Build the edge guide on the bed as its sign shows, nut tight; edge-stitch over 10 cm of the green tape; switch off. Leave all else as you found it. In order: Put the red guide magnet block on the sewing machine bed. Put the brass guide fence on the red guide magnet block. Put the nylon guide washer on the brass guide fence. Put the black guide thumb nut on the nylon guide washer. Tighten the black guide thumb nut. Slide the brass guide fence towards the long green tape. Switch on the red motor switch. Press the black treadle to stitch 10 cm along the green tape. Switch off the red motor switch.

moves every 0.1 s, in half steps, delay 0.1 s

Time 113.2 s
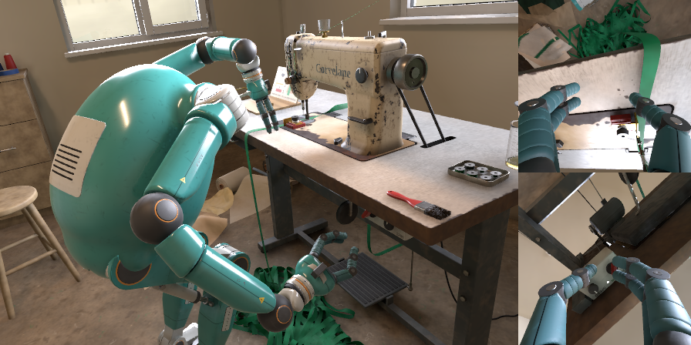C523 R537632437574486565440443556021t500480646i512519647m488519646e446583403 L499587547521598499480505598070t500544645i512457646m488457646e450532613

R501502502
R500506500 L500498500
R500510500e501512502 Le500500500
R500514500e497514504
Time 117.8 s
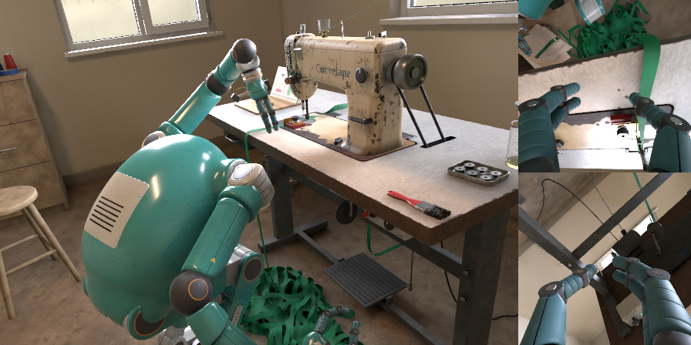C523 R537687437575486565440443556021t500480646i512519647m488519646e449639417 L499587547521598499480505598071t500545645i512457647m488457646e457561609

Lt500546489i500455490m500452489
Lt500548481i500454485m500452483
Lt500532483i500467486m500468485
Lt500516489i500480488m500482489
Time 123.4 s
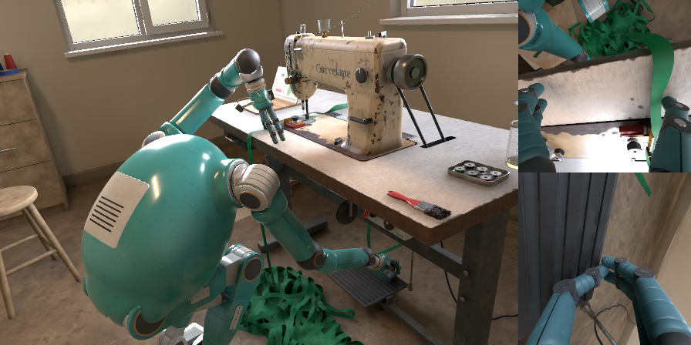C523 R608762570560569540546429553000t500497644i512504646m488505645e521686507 L501594543522598500479505598126t500588637i512412638m488412638e460564608

Ri500493497m500495498
Rt500502498i500497498m500499499
R500506500t500499500i500499499m500501500 Lt500500499
R500518500
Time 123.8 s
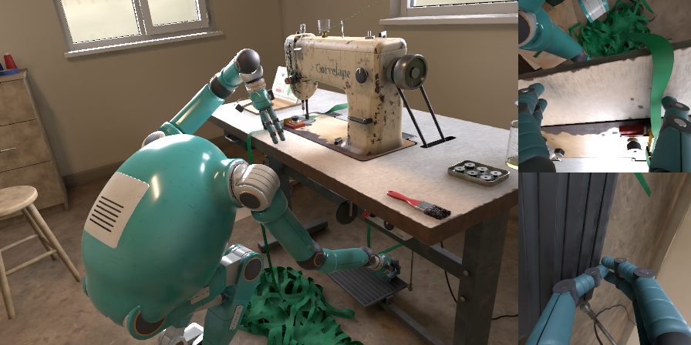C523 R609762570560569540546429553000t500497644i512504646m488505646e521686507 L501594543522598500479505598126t500588637i512412638m488412638e460564608

R499528498t500501500m500499500
R497532499t500504498i500494498m500495499
R496534497t500502498i500496498m500497499
R495534496t500499499i500498499m500499499
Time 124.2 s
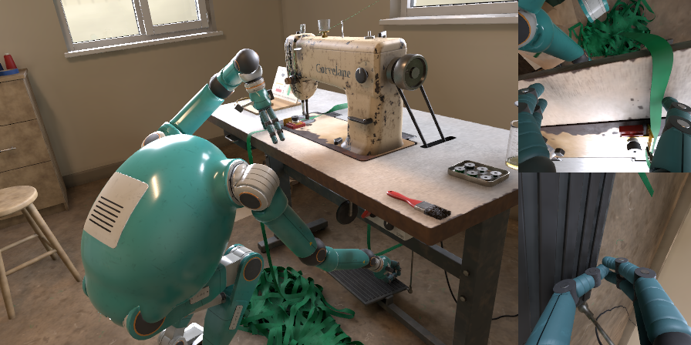C523 R609765571560569540546429554000t500498644i512505647m488506646e523684510 L500594543522598500479505598126t500588636i512412638m488412638e460564608

R493530495t500499500
Rm500499500
R489526492504502498500
hold
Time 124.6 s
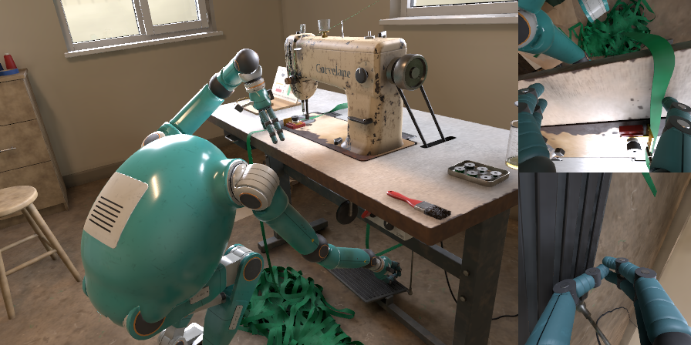C523 R609766571559570540547430554000t500498644i512505647m488507646e526682512 L500594543522598500479505598126t500589636i512412638m488412638e460564608

hold
Rm500498499
Ri500498499
hold
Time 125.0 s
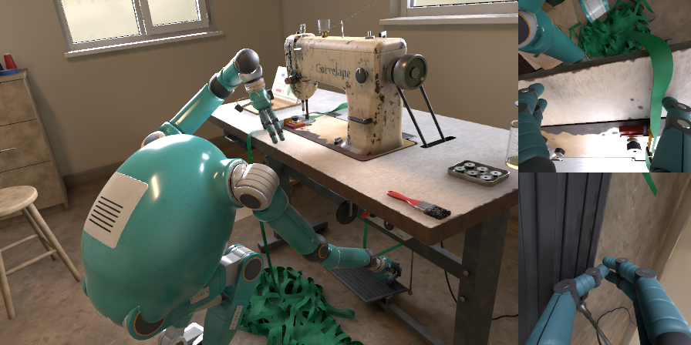C523 R609766571559571539547430554000t500498644i512505647m488506646e526682512 L500594543522598500479505598126t500589636i512412638m488412638e460564608

hold
hold
hold
hold
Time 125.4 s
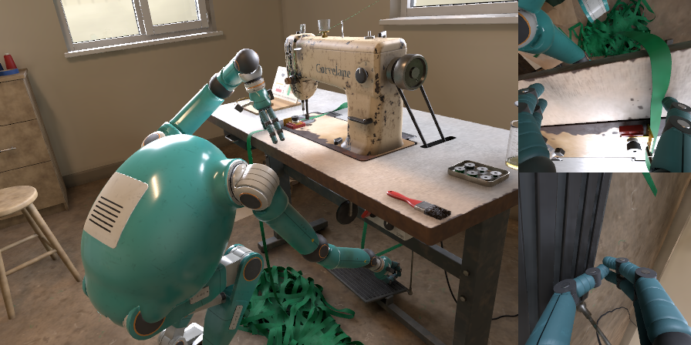C523 R609766571559571539547430554000t500498644i512506647m488506646e526682512 L500594543522598500479505598126t500589636i512412638m488412638e460564608

Rt500498499
hold
hold
Rt500498500
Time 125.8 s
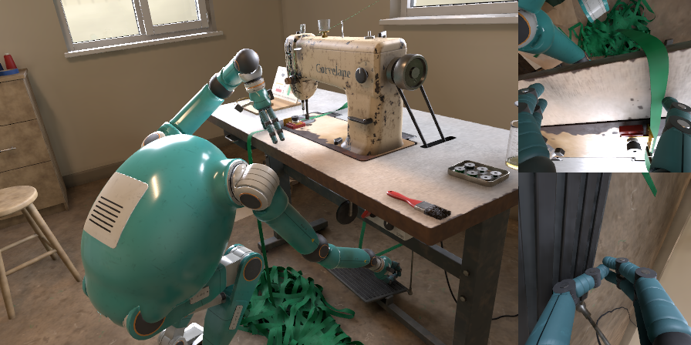C523 R610766571559571540547430554000t500498644i512505646m488506646e526682512 L500594543522598500479505598126t500589636i512412638m488412638e460564608

hold
hold
hold
hold
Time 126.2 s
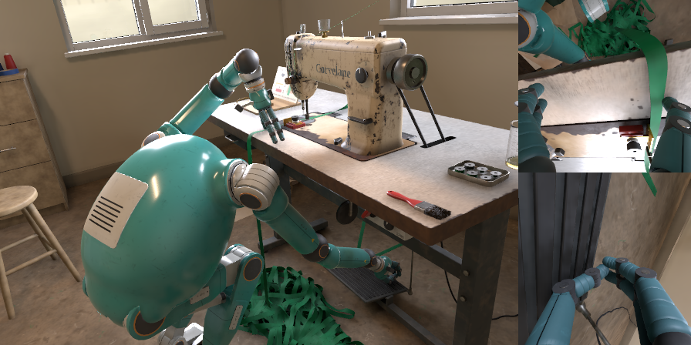C523 R610766571559571539547430554000t500498644i512505646m488506646e526682512 L500594543522598500479505598126t500589636i512412638m488412638e460564608

hold
hold
hold
hold
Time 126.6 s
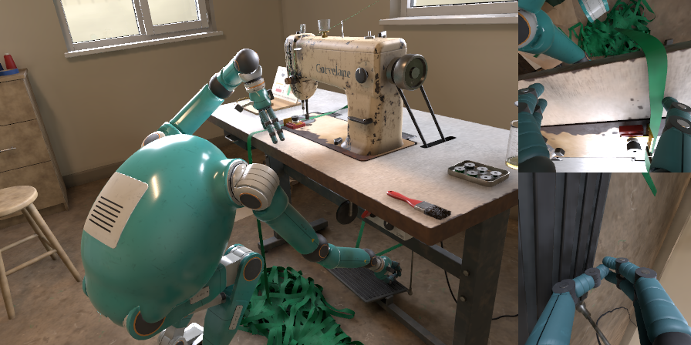C523 R610766571559571539547430554000t500498644i512505646m488506646e526682512 L500594543522598500479505598126t500589636i512412638m488412638e460564608

hold
hold
hold
hold
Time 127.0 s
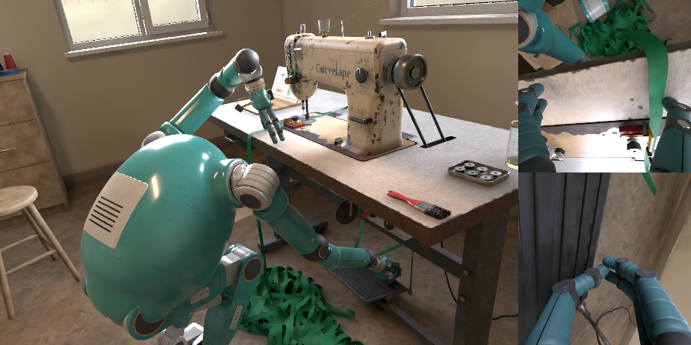C523 R610766571559571539547430554000t500498644i512505646m488506646e526682512 L500594543522598500479505598126t500589636i512412638m488412638e460564608

hold
hold
hold
hold
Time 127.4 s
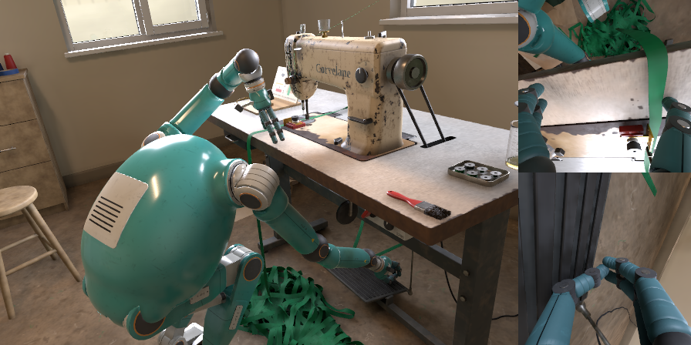C523 R610766571559571540547430554000t500498644i512505646m488506646e526682512 L500594543522598500479505598126t500589636i512412638m488412638e460564608

hold
hold
hold
hold
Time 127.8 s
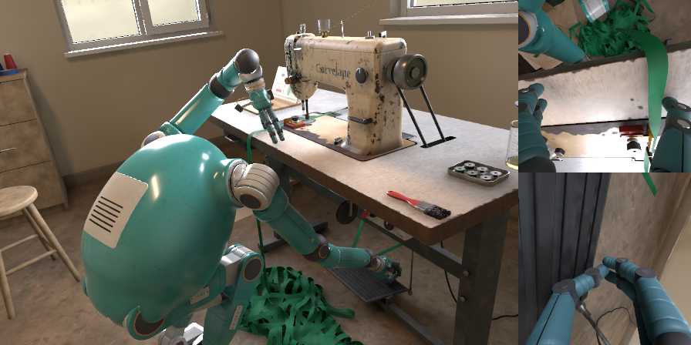C523 R610766571559571540547430554000t500498644i512505646m488506646e526682512 L500594543522598500479505598126t500589636i512412638m488412638e460564608

hold
hold
hold
hold
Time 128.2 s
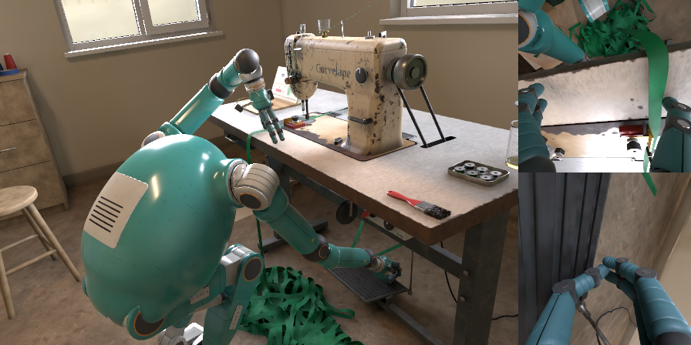C523 R610766571559571539547430554000t500498644i512505646m488506646e526682512 L500594543522598500479505598126t500589636i512412638m488412638e460564608

hold
hold
hold
hold
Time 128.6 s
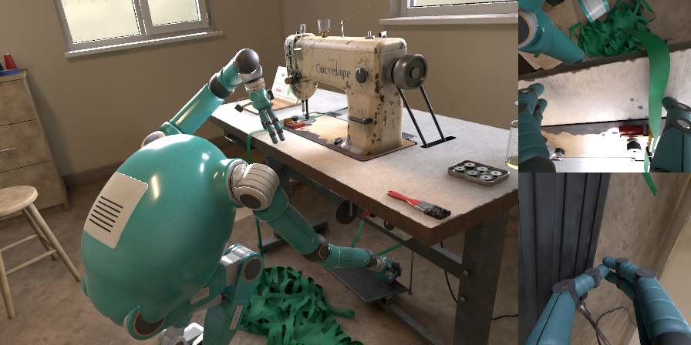C523 R610766571559571539547430554000t500498644i512505646m488506646e526682512 L500594543522598500479505598126t500589636i512412638m488412638e460564608

hold
hold
hold
hold
